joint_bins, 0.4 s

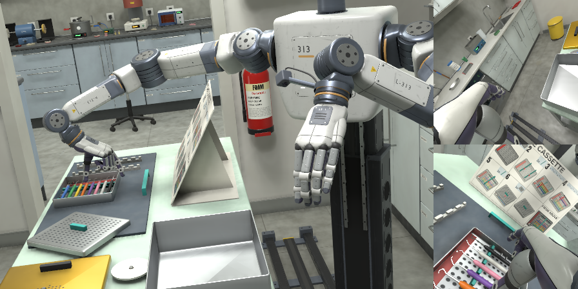R joints 42 83 -61 55 -71 107 23, 291 -658 60, -2 -1 -100, -61 80 1, 68, tips 15 -10 124, 15 102 124, 7 43 74, -10 40 66, -21 39 60. L joints 65 33 -46 102 42 -98 45, 615 165 248, 0 0 -100, -100 0 0, 96, tips 15 12 123, 21 -106 124, 4 -106 125, -13 -107 122, -28 -104 102. Torso joints 751. Base. Camera 1487 538 631, -80 -52 -30, -51 85 -11

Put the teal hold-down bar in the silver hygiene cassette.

96 189 97 210 208 60 112 94 128 139 128 128 118 128 128 128 128 128 128 128 128 128 128 128 127 128 126 128 129 127 255 128 128 128 128 128 128 128 128 128 128 128 128 128 128 128 128 128 128 128
